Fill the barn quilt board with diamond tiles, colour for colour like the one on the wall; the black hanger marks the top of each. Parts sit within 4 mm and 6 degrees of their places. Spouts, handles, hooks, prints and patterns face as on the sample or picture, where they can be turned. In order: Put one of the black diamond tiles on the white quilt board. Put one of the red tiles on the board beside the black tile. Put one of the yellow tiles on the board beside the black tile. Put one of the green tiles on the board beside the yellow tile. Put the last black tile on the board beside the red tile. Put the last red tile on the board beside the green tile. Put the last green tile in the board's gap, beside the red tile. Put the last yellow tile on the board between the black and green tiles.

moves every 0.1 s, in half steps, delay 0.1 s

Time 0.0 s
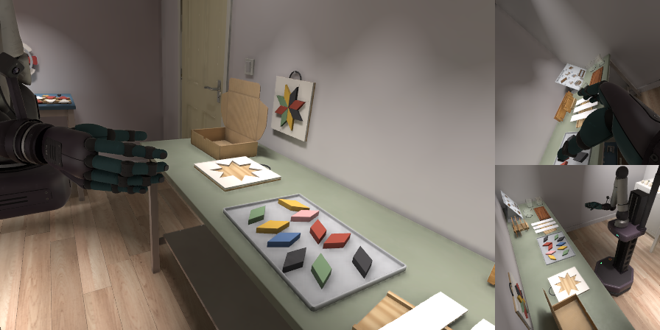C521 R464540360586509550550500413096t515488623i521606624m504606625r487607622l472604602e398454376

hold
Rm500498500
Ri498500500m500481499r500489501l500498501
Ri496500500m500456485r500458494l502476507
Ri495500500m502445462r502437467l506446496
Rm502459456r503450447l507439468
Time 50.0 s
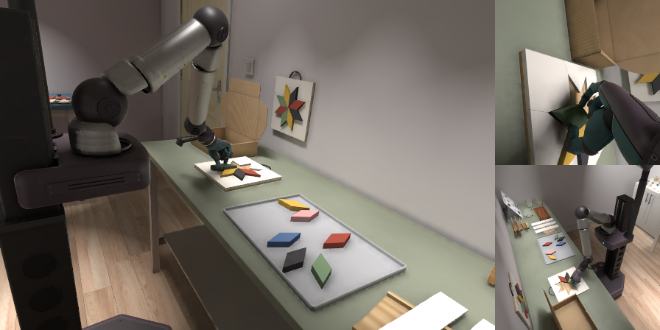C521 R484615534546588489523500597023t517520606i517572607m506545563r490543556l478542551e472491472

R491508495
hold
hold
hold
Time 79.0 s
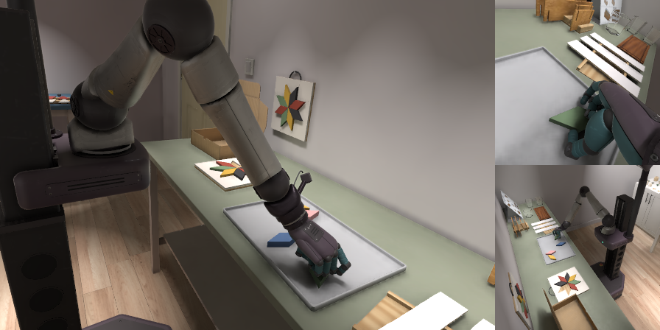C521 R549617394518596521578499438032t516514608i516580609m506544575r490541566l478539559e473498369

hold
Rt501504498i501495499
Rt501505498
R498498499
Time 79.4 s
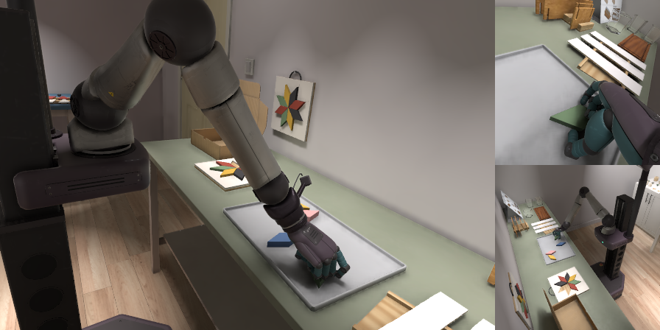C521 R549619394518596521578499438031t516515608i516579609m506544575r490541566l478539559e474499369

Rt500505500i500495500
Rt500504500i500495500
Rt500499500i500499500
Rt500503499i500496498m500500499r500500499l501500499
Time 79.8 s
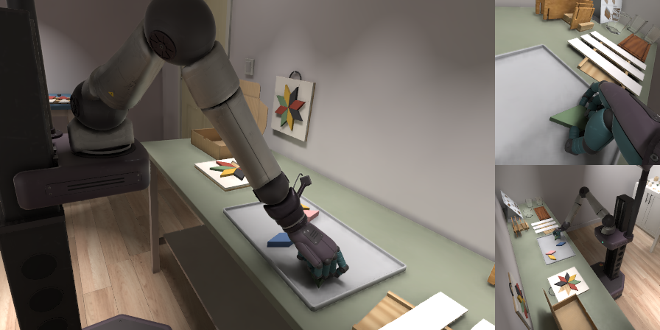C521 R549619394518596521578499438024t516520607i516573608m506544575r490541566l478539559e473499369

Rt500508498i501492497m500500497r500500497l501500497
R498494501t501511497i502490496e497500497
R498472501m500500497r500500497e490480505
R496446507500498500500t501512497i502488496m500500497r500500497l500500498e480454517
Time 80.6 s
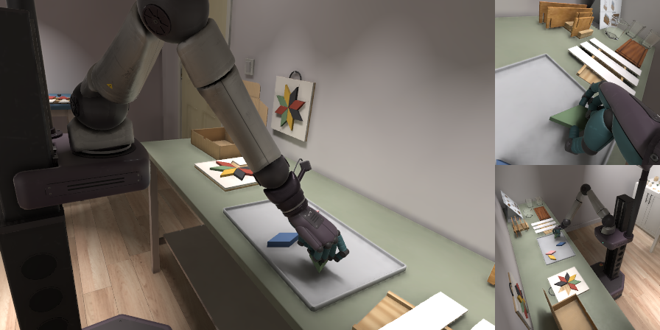C521 R549610396518596522579499439023t516521607i517572608m506544569r490540561l479540555e470489373

R450470635500490500500m500500497l500500498e510470551
R449486641500490500500e523488548
R448494643500490500500m500500497r500501498l500501499e534500547
R448496643500490500500e541504553
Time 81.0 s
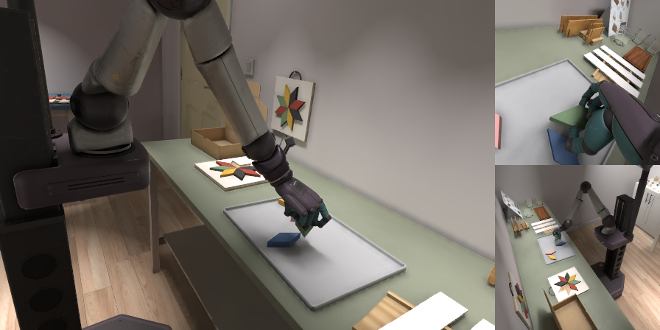C521 R542601415517596522582499443023t516521607i517572608m506544565r490541558l479540552e470482382

R447498645500490500500e545508561
R447498645500488500500m500501499r499501499l500501499e547512568
R447500645500488500500e549514575
R448500643500488500500e550518579
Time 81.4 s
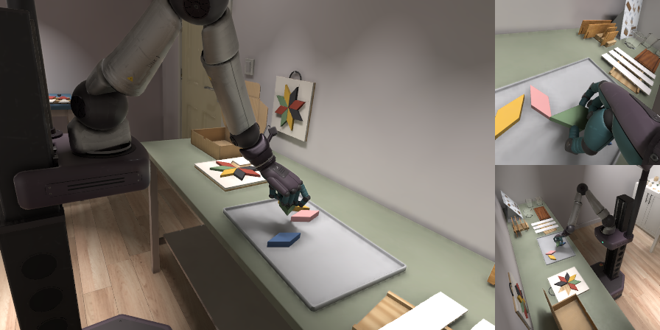C521 R533601441515596523586499448023t516521607i517572608m506544563r490542556l478541551e477483391

R446500645502490501500e548522585
R446498645500490500500e545524590
R447498645500490500500e541526595
R448498643500488500500e537528600
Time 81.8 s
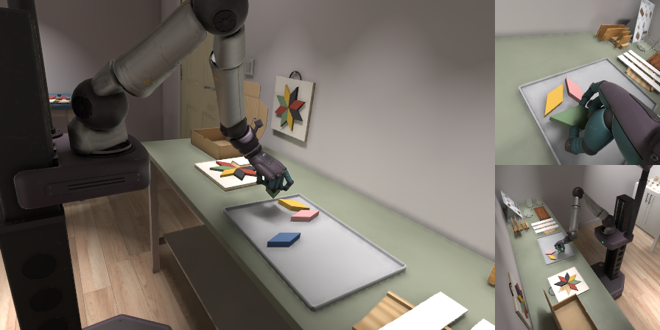C521 R525601464514596524589499453023t516521607i517572608m506545562r490543556l478542551e485487405

R448498643500488500500e532530605
R446500643502490501500e527532608
R448500643502490501500e520534610
R448498643502490501500e514536610
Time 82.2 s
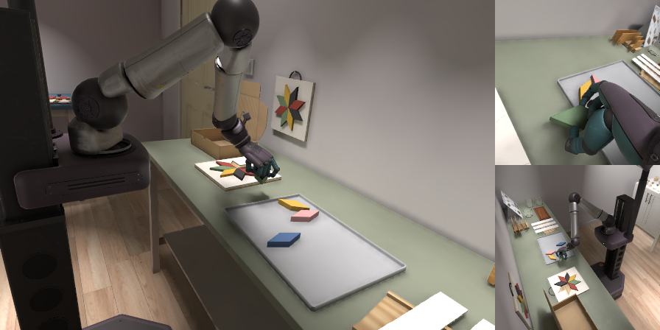C521 R517601488512596525591499459023t516521607i517572608m506545562r490543556l478542551e491491421

R448498643500490500500e507538612
R448498643500490500500e501540613
R448498643500488500500e494542613
R448498643500488500500e487542611
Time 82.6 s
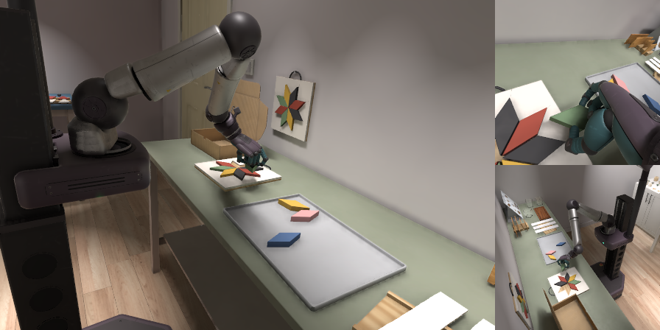C521 R509601511511596525593499464023t516521607i517572608m506545562r490543556l478542551e492497439

R447502641500490500500e480544611
R449508641500490500500e476552612
R450524637502490501500
R454540628502490501500
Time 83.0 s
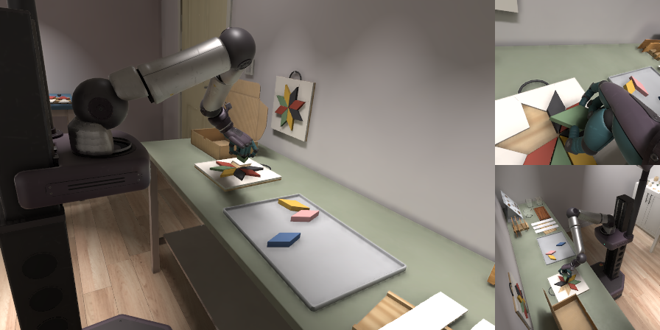C521 R500602534509596525595499470023t516521607i517572608m506545562r490543556l478542551e490504457

R463552598502490499500
R475554566501492498500
R486540533
hold
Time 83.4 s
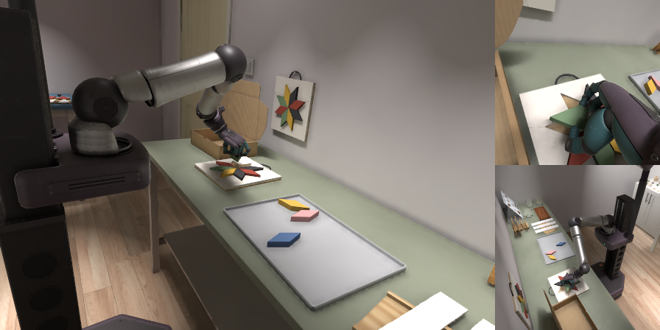C521 R494609553508596526597499475023t516521607i517572608m506545562r490543556l478542551e485514472

R497506503502498501500
hold
hold
hold
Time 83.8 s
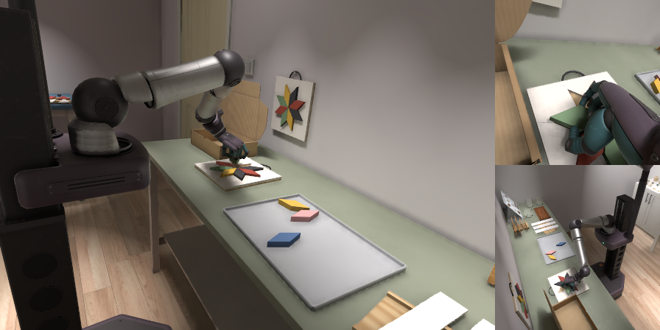C521 R493612555507596527597499476023t516521607i517572608m506545562r490543556l478542551e485516474

hold
R501498496
R502498494
hold
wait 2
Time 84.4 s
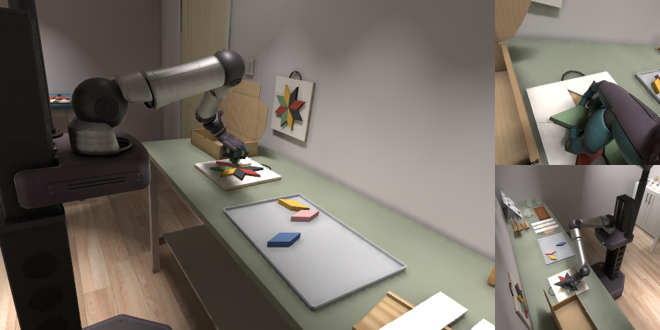C521 R493612554507596527597499476023t516521607i517572608m506545562r490543556l478542551e485516474

hold
R502506492495502496500
R504514485490504493500
R504518478490504493500
R504516478
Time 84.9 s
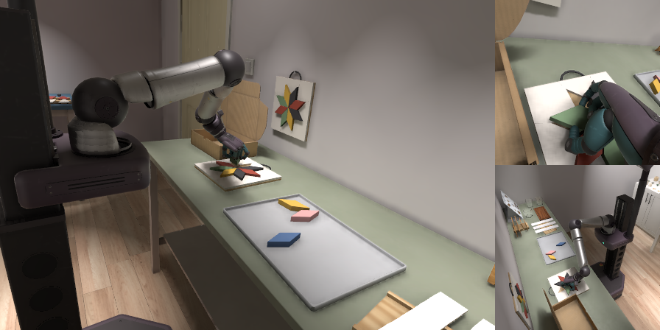C521 R494613553509597525597497475023t516521607i517572608m506545562r490543556l478542551e484516475

R503516482
R501516488
R501516498
R498512506
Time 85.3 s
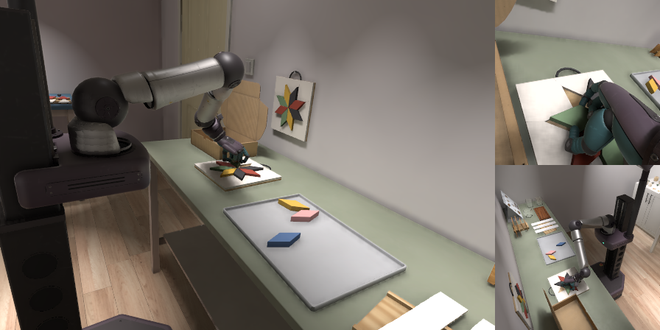C521 R495616551511597522597495475023t516521607i517572608m506545562r490543556l478542551e484518475

hold
hold
hold
hold
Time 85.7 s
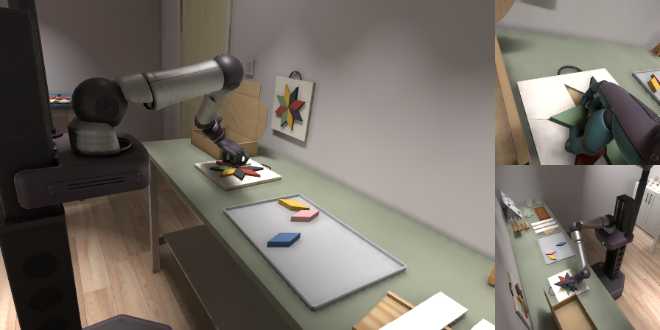C521 R494618552511597522597495475023t516521607i517572608m506545562r490543556l478542551e484519476

R498500499t501506498i501494498
Rt501500500i500499500
Rt500498500i500502500
R501496498t499496501i500504500
R501476496498498499500t498493502i499506500m500499503r500499502l500499501
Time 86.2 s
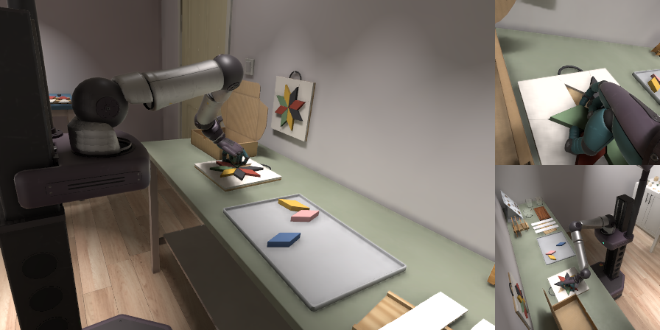C521 R494618552511597522597495475025t516520606i517574608m506545562r490543556l478542551e484519476

R504452493496496501500i499505501m500499506r501497503l501497503
R515424475489488501500t500497501i499503501r500498506l500499504
R530410453484478504500t501500500m500500506r500499504l500499503e521432433
R548420422478472504500m500500506r500500503l500501504
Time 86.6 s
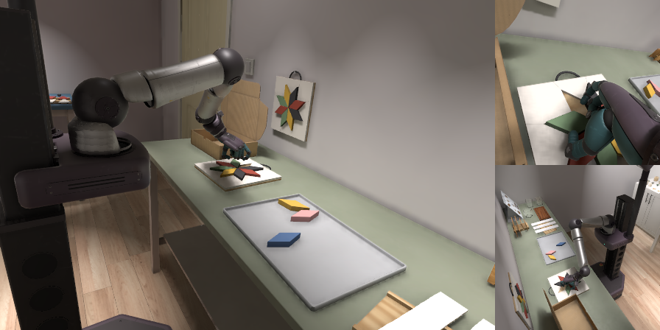C521 R495610550510598519597494478033t515514608i516580609m506544568r490540560l478540554e484515474

R560440401476468505500i500499500m500500505r500500502l501499504
R568466387474468505500m500500503r500500502l501499504
R572482381474468503500r500500502
R573494379474468503500r500500502e523462398
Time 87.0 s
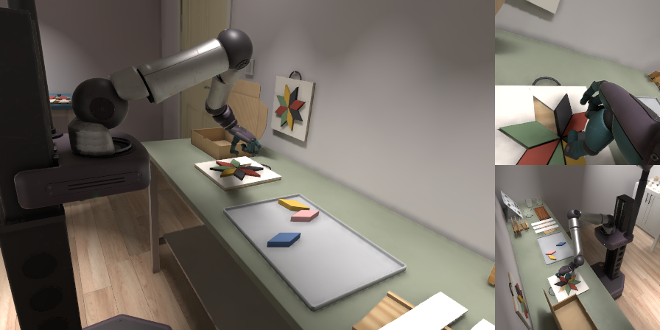C521 R505601535505600507600495496032t516514608i516579609m506544573r490540563l479539559e489503459

R573498378473468500500r500500502e518468401
R573500378473468499500r500500502
R573498378473468499500
R573498379474468497500
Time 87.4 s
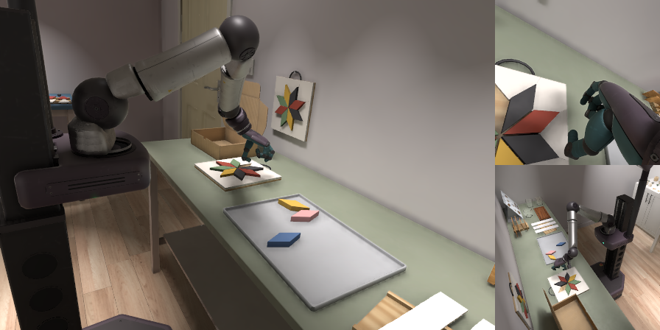C521 R517601515505600493599496515032t516514608i516579609m506544574r490540566l479539559e492497443

R573498379474468495500e495470417
R571500379474468495500e494476421
R571500379475468493500e491478424
R571502377475468493500e489480430
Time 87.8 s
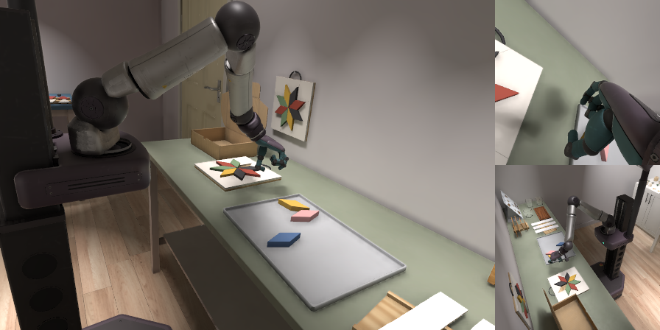C521 R529601495510597480594497533032t516514608i516579609m506544574r490540566l479539559e491492429

R569508378476468491500e488484434
R568518380476468489500e495496440
R561530389476468489500e501508446
R549540410479470488500
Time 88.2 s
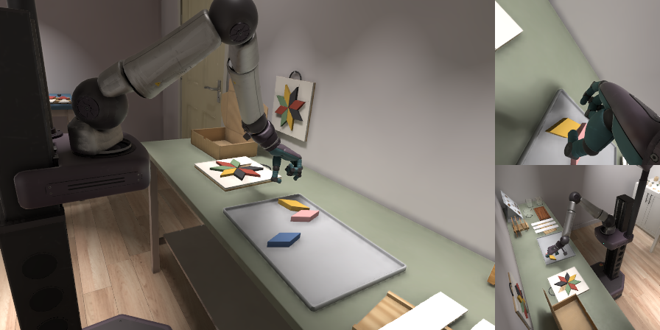C521 R541602476519593469587498549032t516514608i516579609m506544574r490540566l479539559e489489418

R533544437482474489500
R516534465488482492500
R507518483
hold
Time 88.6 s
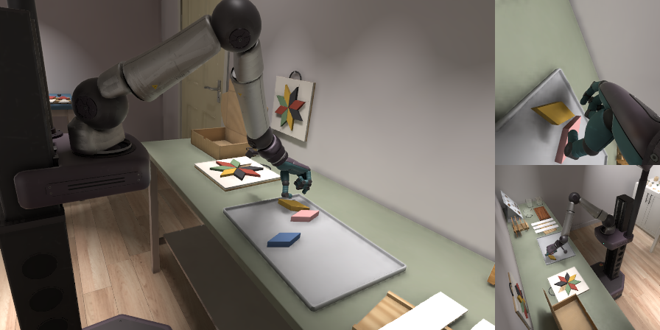C521 R547608466528589464580499560032t516514608i516579609m506544574r490540566l479539559e491493413

hold
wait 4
R498500501
hold
hold
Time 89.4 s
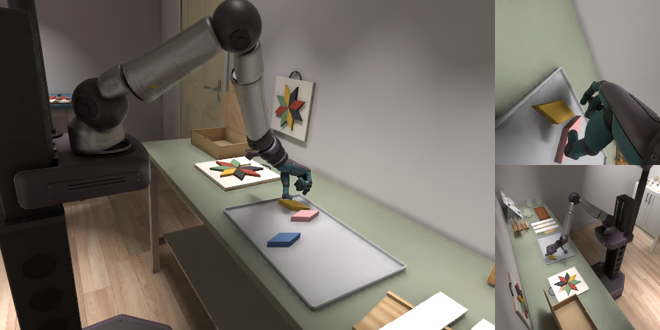C521 R547609465529588463579500561032t516514608i516579609m506544574r490540566l479539559e491493413

hold
R497508503498502501500
R494520505497502503500
R493534508496504505500
R496540507496504505500
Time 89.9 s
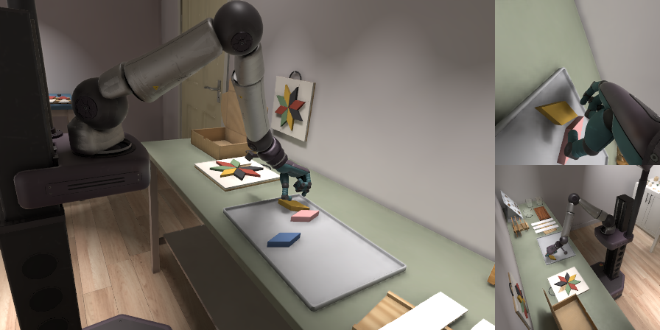C521 R546611466528588462579501561032t516514608i516579609m506544574r490540566l479539559e492494414

R496536507
R497530503e515528504
hold
hold
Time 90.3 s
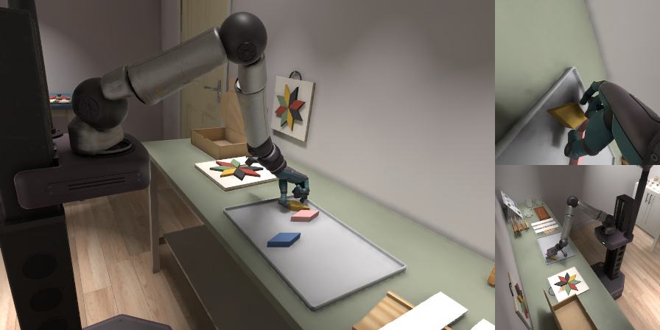C521 R546616467525588461580504560032t516514608i516579609m506544574r490540566l479539559e495498417

hold
R498500499t501504499i501496499
Rt501505498
Ri501496499
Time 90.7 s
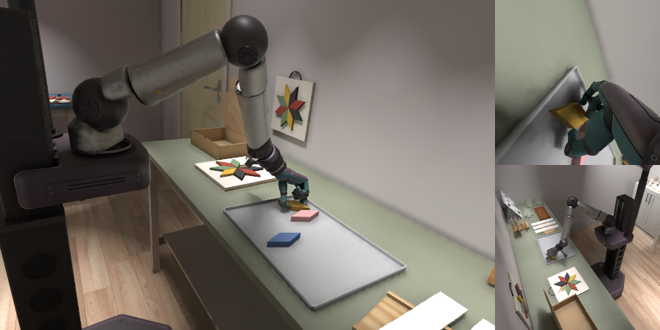C521 R546618467526588461580503560029t516516608i516577608m506544574r490540566l479539559e495500416

Rt500505499i500495499
Rt500504500i500495500
Rt500501500i500499500
Rt500502499i500497498r500500499l500500499
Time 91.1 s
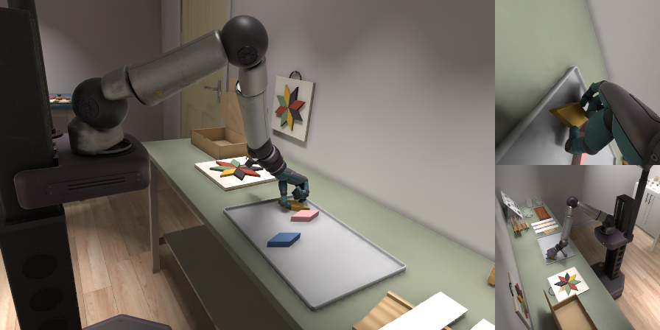C521 R546618467526588461580503560023t516520607i516573608m506544574r490540566l479539559e495500416

Rt500507498i501492497m500500497r500500497l501500497
R498496499t501510497i502489496
R498478499500498500500t501510498m500500497r500500497
R495456503500492500500t501512497i502488496m500500497r500500497l501500497
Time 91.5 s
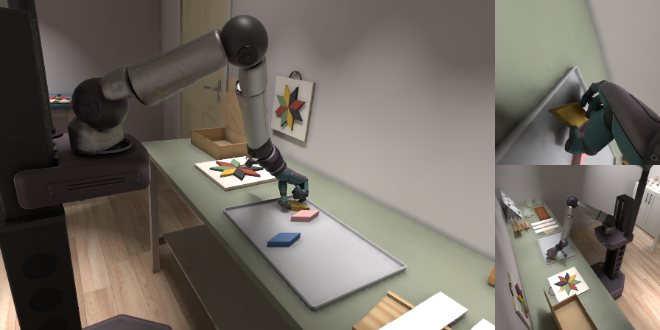C521 R546617467525588461580504560023t517520606i517572607m506544571r490540563l479539557e495500416

R488430519500478500500m500500497
R478414541500464500500m500500497r500500497e458432494
R463422570500454500500m500500497r500500497l500500498e462440503
R452440592500450500500e473458515
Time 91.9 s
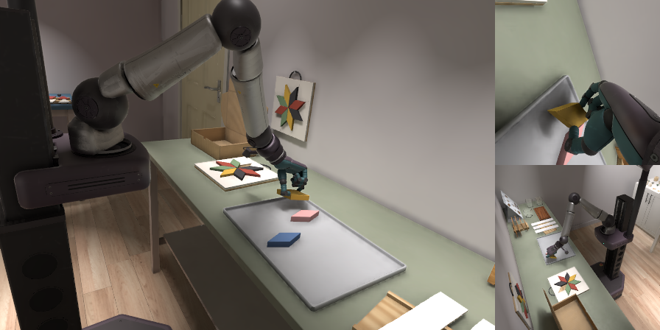C521 R544607471530588464572504569023t517520607i517572607m506544567r490540560l480539554e491492416

R444464607500448500500m500500497r500501498l500501498e485478529
R441480616500446500500e496494536
R441490618500446500500e503504540
R441496618502446501500i502489496m500501498r499501499l500501499
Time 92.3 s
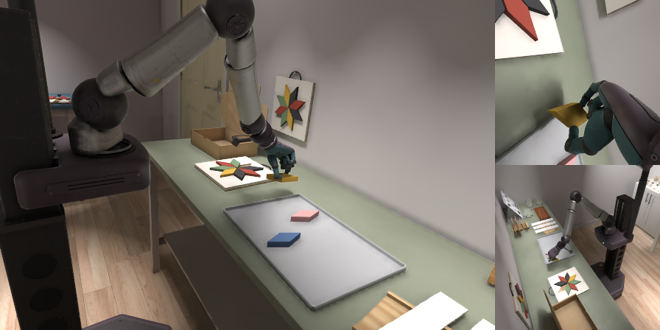C521 R536601488539588474549504587023t517520607i517572607m506544564r491540558l479540552e487487419

R441498618502448501500
R441498618502448501500
R443498619500448500500r500501499l500501499e503510561
R443498619500446500500e502512565
